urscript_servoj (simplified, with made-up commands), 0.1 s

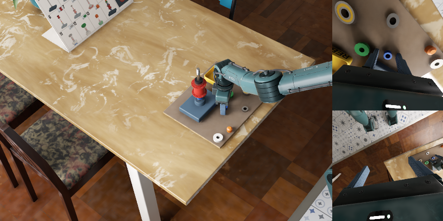R joints 95 7 -77 113 100 -100 108, 286 39 364, 0 0 -100, 0 100 0, 110. L joints 64 50 -96 62 87 -59 51, 497 414 21, 0 0 -100, -61 80 0, 48. Torso joints 466. Camera -449 1240 1573, 54 -32 -78, -60 -79 -9
right: servoj([1.6647, 0.1191, -1.3426, 1.9777, 1.7540, -1.7516, 1.8869])
right: rq_move(0)
left: servoj([1.1116, 0.8699, -1.6730, 1.0736, 1.5110, -1.0325, 0.8878])
left: rq_move(143)
set_torso([0.466])

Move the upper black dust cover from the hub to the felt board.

left: servoj([1.1228, 0.8827, -1.6713, 1.0961, 1.5056, -1.0449, 0.8984])
